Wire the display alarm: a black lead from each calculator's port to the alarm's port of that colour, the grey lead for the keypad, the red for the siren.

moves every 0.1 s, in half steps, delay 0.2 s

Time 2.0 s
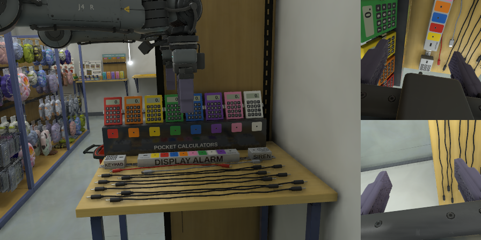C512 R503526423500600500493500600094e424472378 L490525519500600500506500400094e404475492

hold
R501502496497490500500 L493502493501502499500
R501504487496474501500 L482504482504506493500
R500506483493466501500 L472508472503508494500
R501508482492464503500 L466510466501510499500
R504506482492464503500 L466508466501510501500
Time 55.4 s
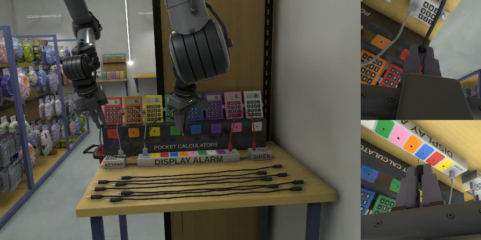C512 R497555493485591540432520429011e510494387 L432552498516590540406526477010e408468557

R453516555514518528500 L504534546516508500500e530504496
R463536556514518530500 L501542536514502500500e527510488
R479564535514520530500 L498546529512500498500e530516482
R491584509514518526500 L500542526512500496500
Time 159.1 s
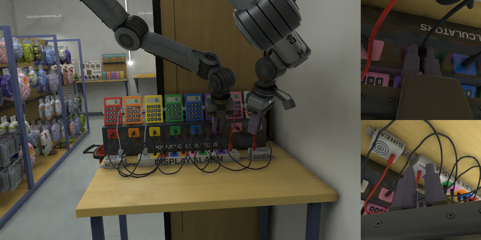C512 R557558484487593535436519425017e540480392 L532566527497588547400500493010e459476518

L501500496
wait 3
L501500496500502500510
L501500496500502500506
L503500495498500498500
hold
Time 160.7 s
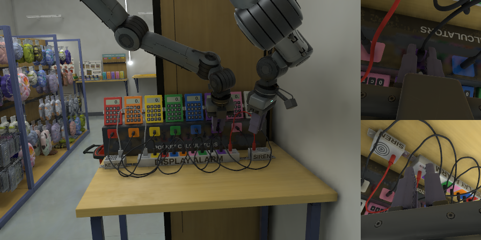C512 R559556482487593535436519426017e541479390 L533566525497589546400500493016e459476517

R531474445500500500540 L496476416
R515488476500500500540 L493468408
R501500496500498500532 L485466407496502499540
L473466409487504496540
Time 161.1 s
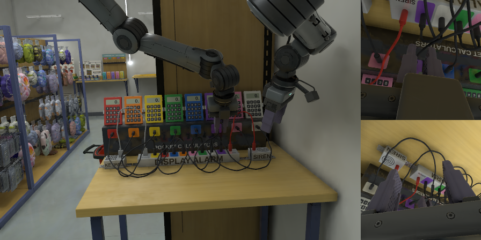C512 R567550468488593535436519426070e544474379 L533562506498589546400501493016e459479510

L461468413479504493540
L454470416474504489540
R500500500 L450472418474504489540
L446472419477502493540
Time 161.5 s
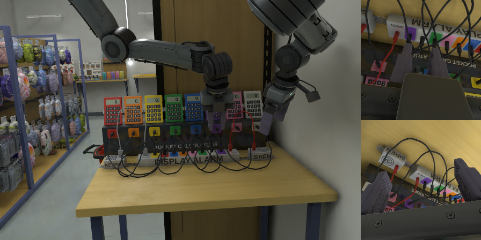C512 R566550468487593535437520425094e544474379 L528555488502593538400504496027e450486503

L459478437483502496538
L482490470
hold
L500500502500500500500
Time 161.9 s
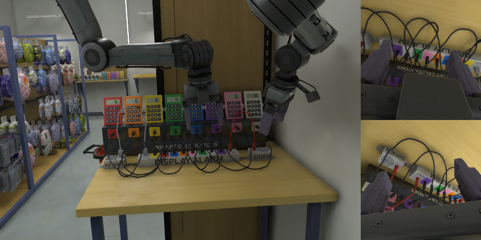C512 R566550468487593535437519425094e544474379 L517549471509597522400509497085e436493497

hold
hold
hold
L500502500
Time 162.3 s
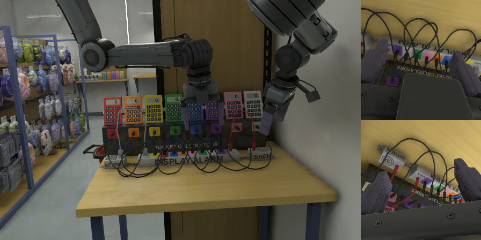C512 R566550468487593535437519425094e544474379 L517548470509597521401510497094e435493496

hold
hold
hold
hold
hold
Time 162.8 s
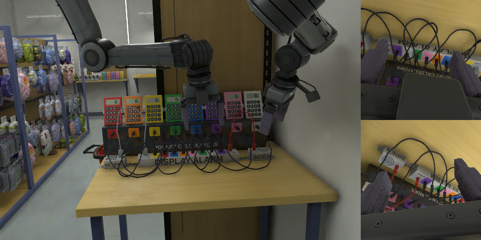C512 R566550468487593535437519425094e544474379 L517548470509597521401510497094e435493496

hold
hold
hold
hold
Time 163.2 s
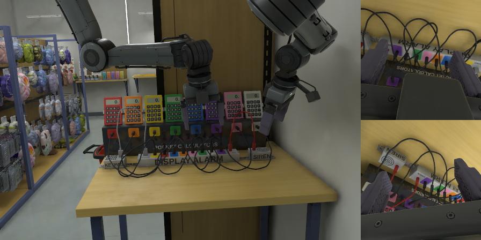C512 R566550468487593535437519425094e544474379 L517548470509597521401510497094e435493496

done
